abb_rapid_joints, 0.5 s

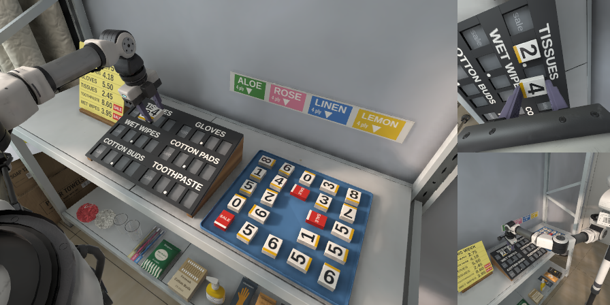R joints -78 93 88 74 82 79 -80, 761 386 134, 25 -8 -97, 96 -9 25, 45. Torso joints 576. Base. Camera 277 -149 567, 66 36 -66, 50 -87 2
MoveAbsJ [-78.0,93.0,88.1,74.0,82.0,78.6,-80.1], vmax, fine, tool0;
g_MoveTo 45.0;
Set_torso [575.9];
Set_base [0.0,0.0,0.0];

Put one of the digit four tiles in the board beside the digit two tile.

MoveAbsJ [-77.0,91.9,89.0,71.7,82.7,77.2,-82.1], vmax, fine, tool0;
g_MoveTo 38.9;
Set_base [0.0,0.1,0.0];
